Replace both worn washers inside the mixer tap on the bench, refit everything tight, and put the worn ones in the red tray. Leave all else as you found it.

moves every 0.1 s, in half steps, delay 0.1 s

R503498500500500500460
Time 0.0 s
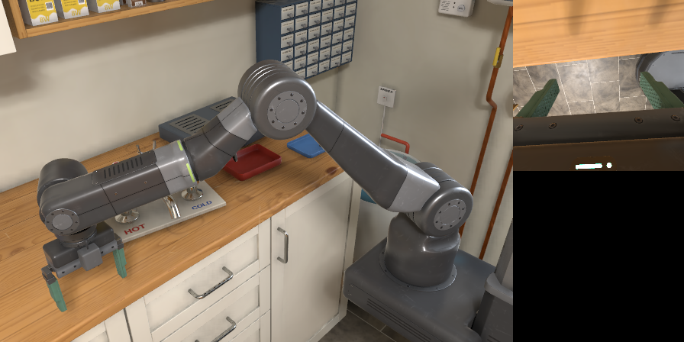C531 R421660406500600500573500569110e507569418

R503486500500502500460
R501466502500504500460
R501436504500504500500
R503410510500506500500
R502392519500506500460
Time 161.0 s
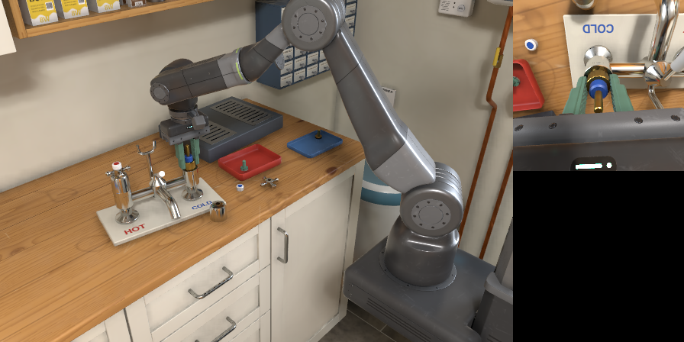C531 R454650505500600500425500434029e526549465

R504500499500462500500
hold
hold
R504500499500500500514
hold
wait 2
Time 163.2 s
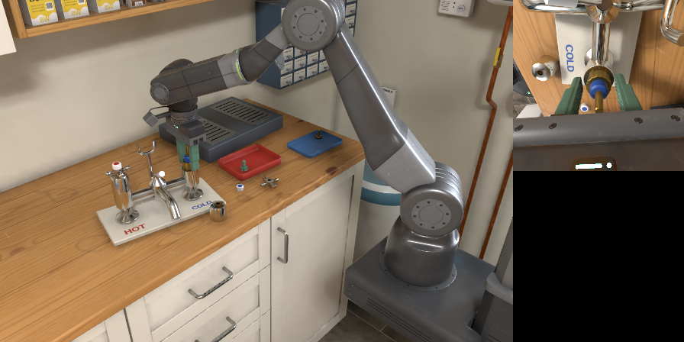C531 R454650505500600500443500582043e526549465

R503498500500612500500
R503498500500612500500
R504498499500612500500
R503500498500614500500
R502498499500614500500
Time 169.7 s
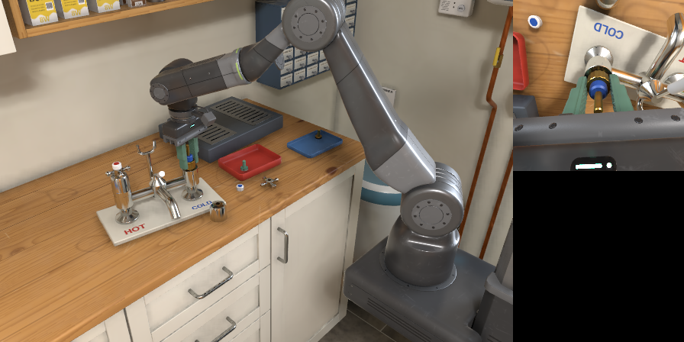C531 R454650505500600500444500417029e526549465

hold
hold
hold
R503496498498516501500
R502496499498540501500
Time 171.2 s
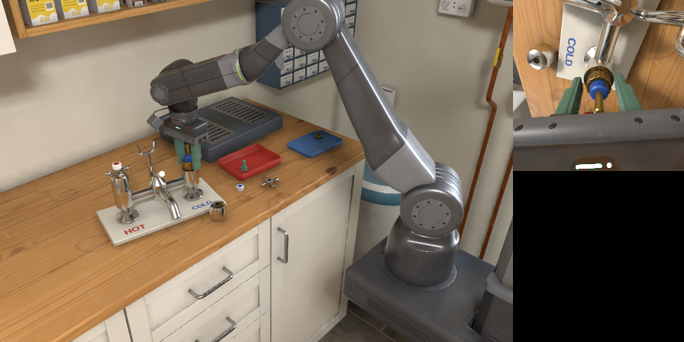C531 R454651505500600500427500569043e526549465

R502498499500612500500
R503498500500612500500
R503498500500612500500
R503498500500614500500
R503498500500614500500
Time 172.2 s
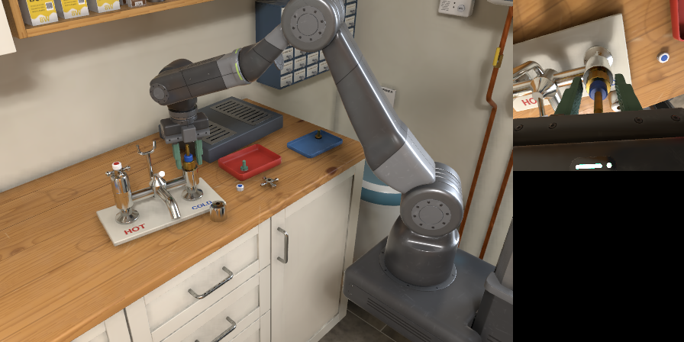C531 R454651505500600500596500529043e526549465

R503498500498614501500
R503500500500614500500
R503498500500612500500
R502498499500612500500
R503498500501602502500
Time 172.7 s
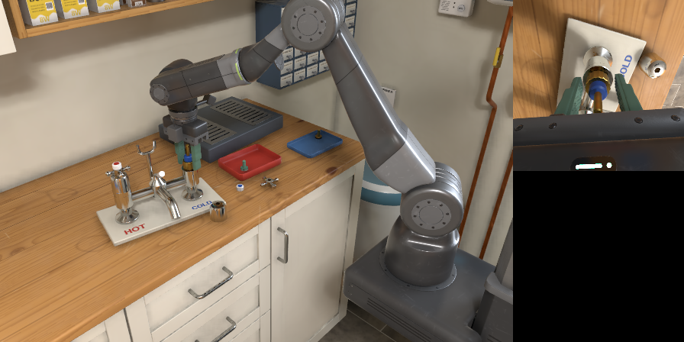C531 R454651505501600500573499432043e526550465

R503498500501582502500
R503498500500554500500
R503498500500526500500
hold
hold
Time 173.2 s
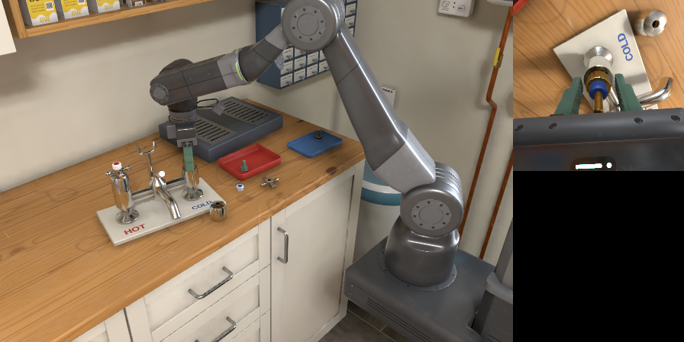C531 R454651505500600500518500402043e526549465

R503498498500498500460
R502498499500498500460
R503498500500500500460
hold
R504498499500500500471
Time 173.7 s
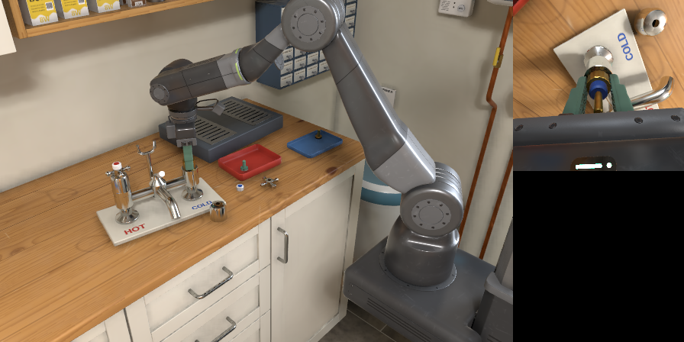C531 R454650505500600500518500402029e526549465

hold
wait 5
R504498499500474500500
R504498499500444500500
R504498499500416500500
R504498499500396500500
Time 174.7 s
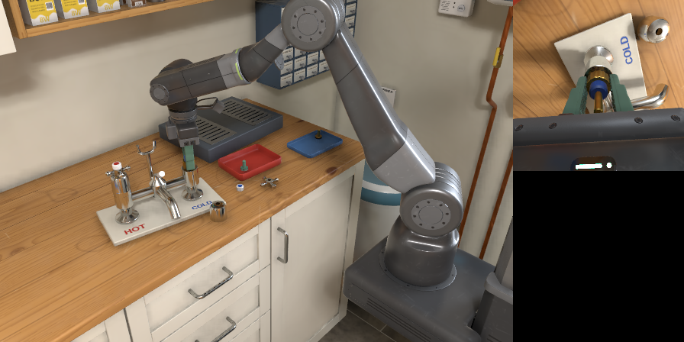C531 R454650505500600500537500407029e526549465

R504498499500388500500
R504498499500386500500
R504500499500386500500
R504500499500386500500
R504500499500386500500
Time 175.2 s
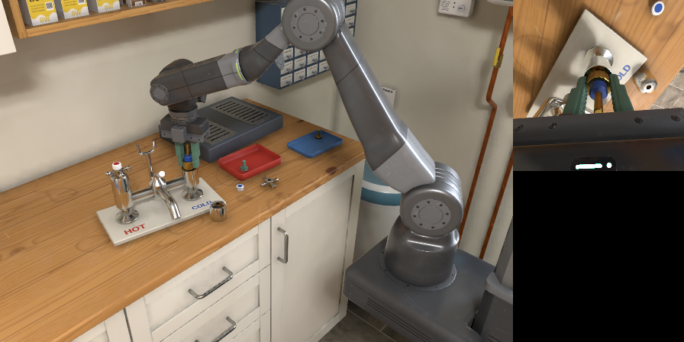C531 R454650505500600500598500480029e526549465

R504500499500386500500
R504500499500386500500
R504500499500386500500
R504500499500386500500
R504500499500386500500
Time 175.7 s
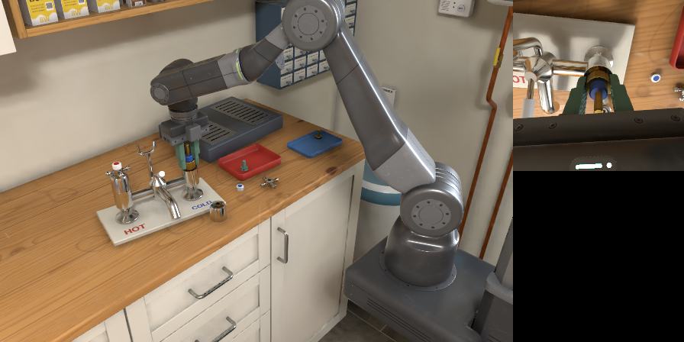C531 R454650505500600500566500575029e526549465

R504500499500386500500
R504500499500386500500
R504500499500386500500
R504500499500386500500
R504500499500386500500
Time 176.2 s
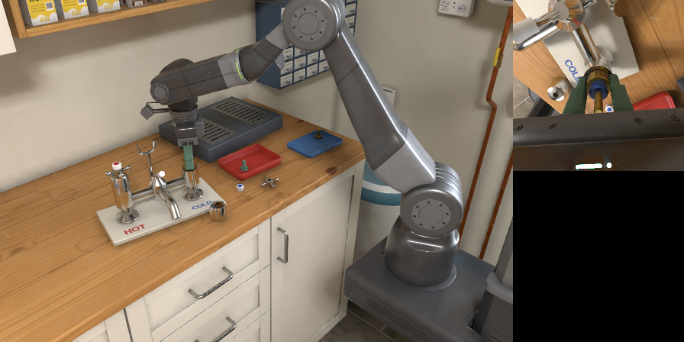C531 R454650505500600500469500595029e526549465

R504500499500386500500
R504500499500386500500
R504500499500386500500
R504500499500386500500
R504500499500386500500
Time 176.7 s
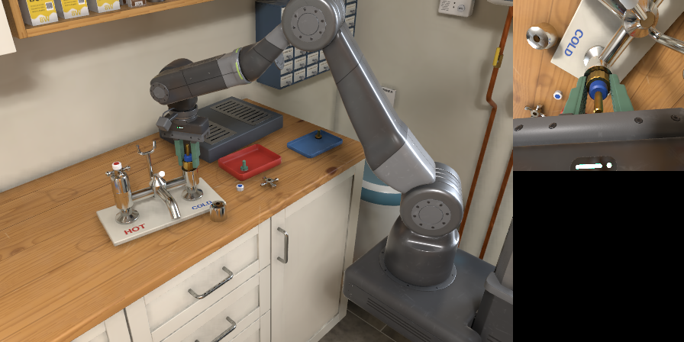C531 R454650505500600500402500520029e526549465

R504500499500384500500
R504500499500388500500
R504500499500406500500
R504500499500428500500
R504502499500460500500
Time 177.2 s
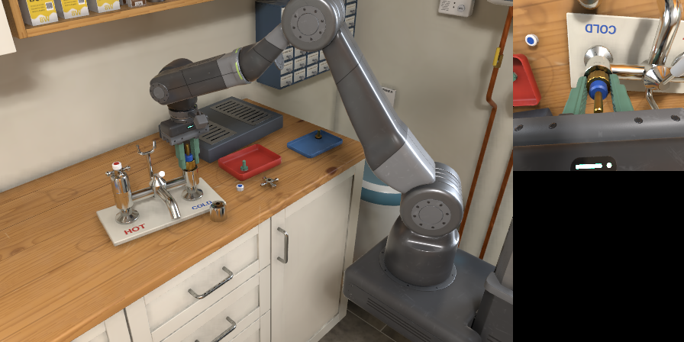C531 R454650505500600500429500429029e526549465

R504502499500486500500
hold
hold
R504502499500498500514
hold
hold
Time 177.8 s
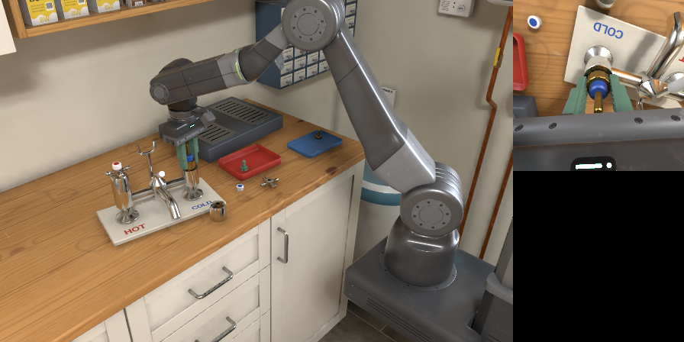C531 R454650505500600500443500418029e526549465

hold
hold
hold
R502498499501516502500
R502498499501540502500
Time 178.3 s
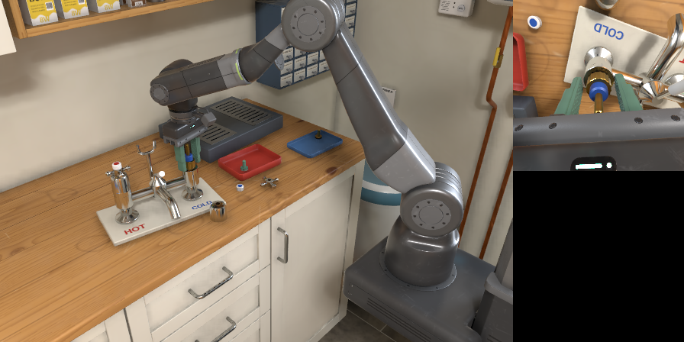C531 R454651505500600500442500418043e526549465

R503496500500568500500
R503498500500594500500
R503498500500608500500
R503498500500612500500
R503498500500612500500
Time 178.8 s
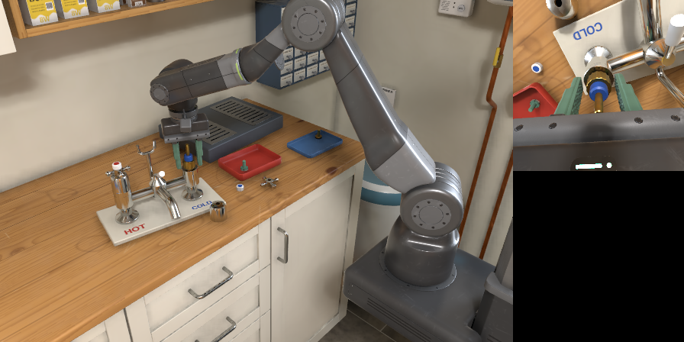C531 R454650505500600500402500481043e526549465

R503498500500612500500
R502498499500612500500
R502498499500612500500
R503500500500614500500
R503498500501614502500
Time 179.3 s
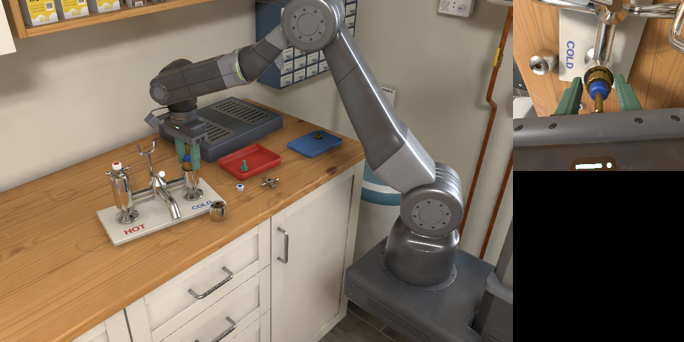C531 R454650505500600500434500575043e526549465

R503498500501612502500
R504498499500612500500
R503498500500612500500
R503498500500612500500
R502498499498612501500
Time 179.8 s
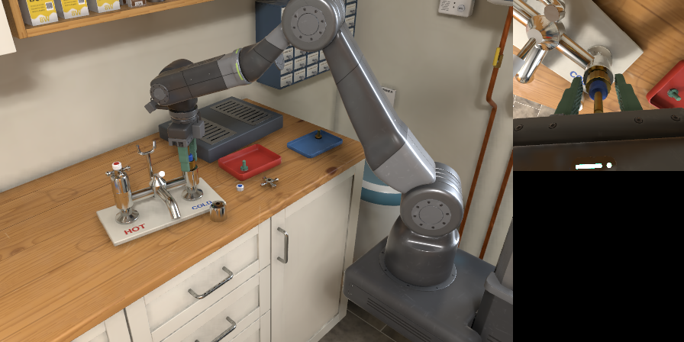C531 R454650505500600501532499595043e526549465

R502498499498614501500
R503498500500614500500
R503498500500612500500
R503498500500612500500
R503498500500612500500
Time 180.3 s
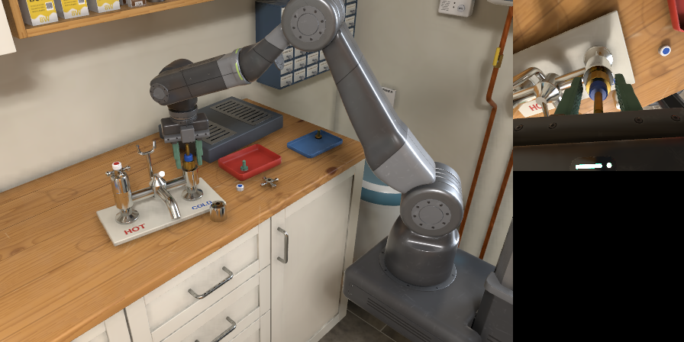C531 R454650505500600500598500519043e526549465

R504500499500612500500
R503500498501614502500
R502498499501614502500
R503496500500612500500
R503498500500602500500
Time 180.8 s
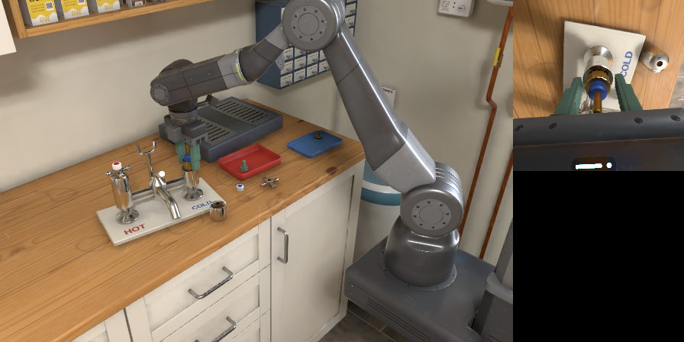C531 R454651505500600500566500424043e526549465

R503498500500582500500
R503498500500554500500
R503498500500526500500
hold
hold
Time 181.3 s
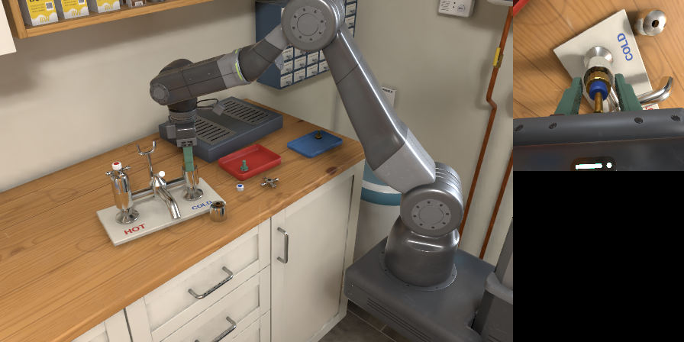C531 R454650505501600500517500402043e526549465

R502498499501498502460
R503498500501498502460
R503498500500500500460
hold
R502498499500500500490
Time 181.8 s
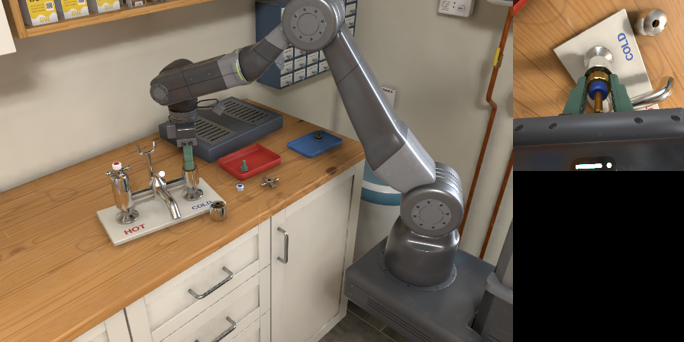C531 R454650505500600500518500402030e526549465

R502498499500500500490
R502498499500500500490
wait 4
R502494499500484500500
R502490499500462500500
R502490499500434500500
R502490499500410500500
R503490498500398500500
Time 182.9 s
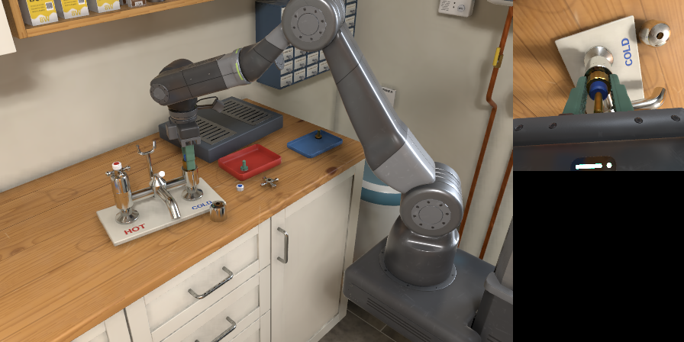C531 R454650505500600500543500410029e526549465

R503490498500396500500
R503490498500396500500
R503490498500396500500
R503490498500394500500
R503490498500394500500
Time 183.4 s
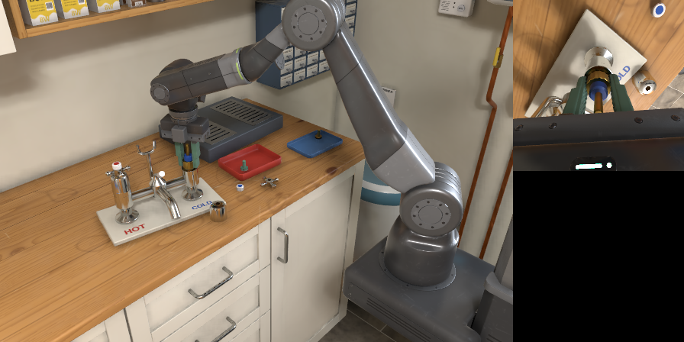C531 R454650506500600500598500482029e526549465

R503490498500396500500
R503490498500396500500
R504490499500396500500
R504490499500396500500
R504490499500394500500
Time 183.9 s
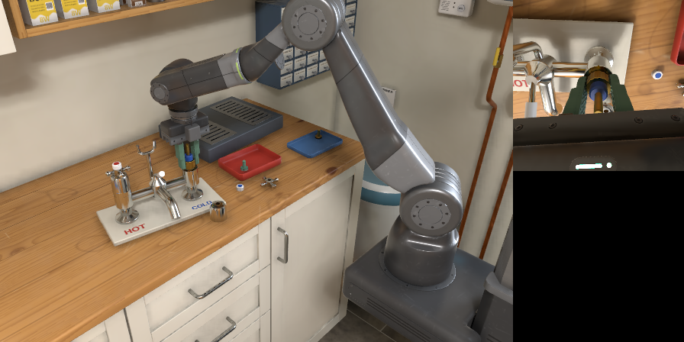C531 R454650505500600500571500570029e526549465

R504490499500394500500
R504490499500396500500
R504490499500398500500
R504490499500414500500
R504490499500434500500
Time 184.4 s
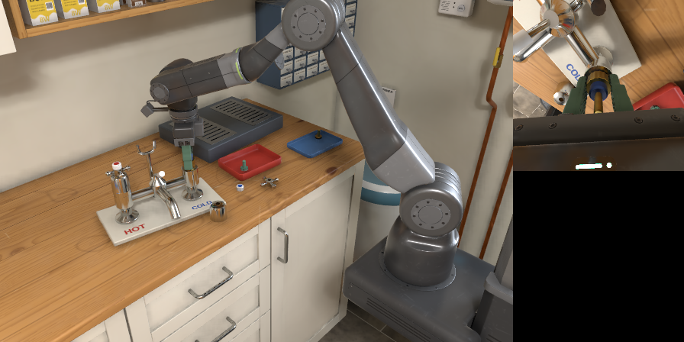C531 R454650505500600500484500599029e526549465

R503496500500462500500
hold
hold
hold
R504488499500516500500
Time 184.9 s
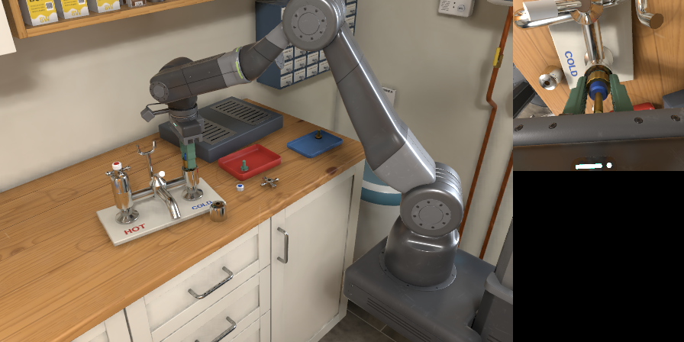C531 R454649505500600500454500589029e526549465

R504480499500530500500
R503472500500536500500
R503470500500538500500
R504470499500538500500
R512472499500536500500
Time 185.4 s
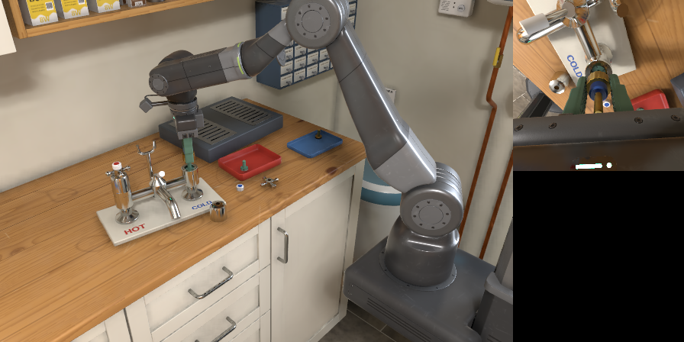C531 R454645505500600500477500597029e528548464

R520484500500536500500
R530498500500536500500
R540514497500536500500
R549524498500536500500
R552534498500536500500
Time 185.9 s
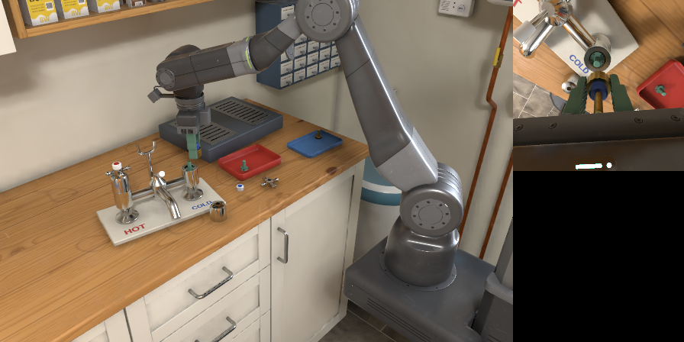C531 R460643505500600500511500599029e533545463

R554540499500536500500
R553544497500538500500
R553544497500538500500
R553546497500536500500
R553548497500536500500
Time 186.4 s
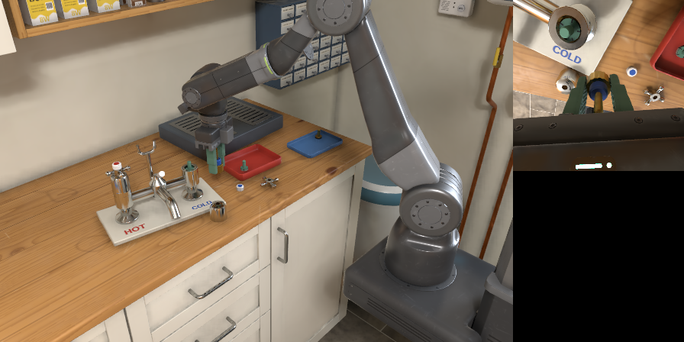C531 R473654504500600500545500590029e537542463

R550548497500536500500
R546548497500536500500
R540546497500536500500
R532540498500536500500
R520532500500532500500
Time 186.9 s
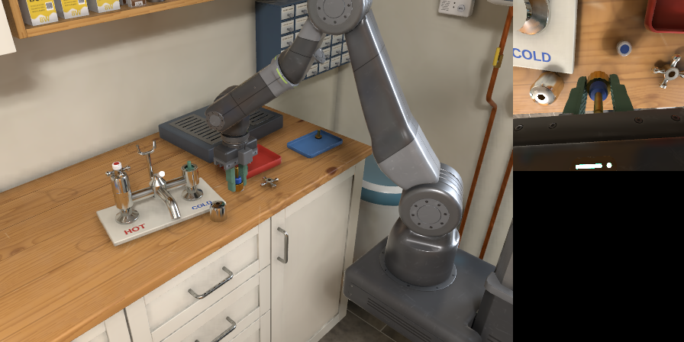C531 R486668504500600500572500570029e537542465

R512524499500528500500
R506520498500518500500
R502516499
R502508499
hold
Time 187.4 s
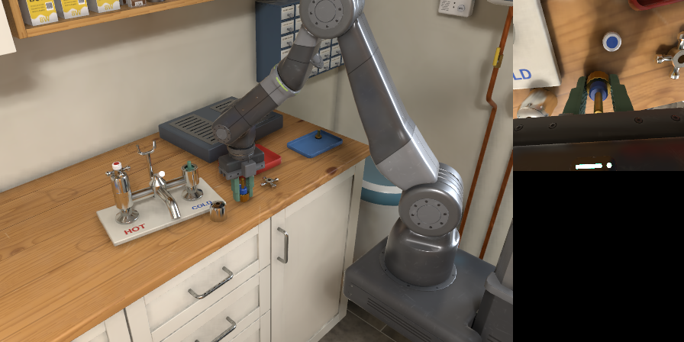C531 R488675503500600500585500553029e534545467

hold
R503500500500500500518
hold
hold
hold
hold
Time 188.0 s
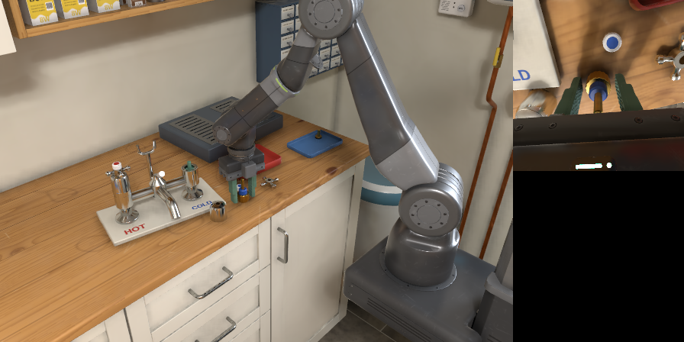C531 R488676503500600500584500554048e534545467

R502498499
R502488499
R502472499
R502452499
R502434499
R500424500
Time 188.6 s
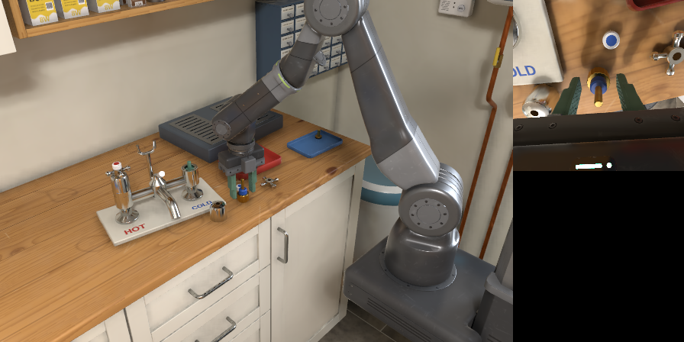C531 R488670503500600500584500554047e537543466

R496422501
R476428501500500500481
R446434501
R421444502
R410456504
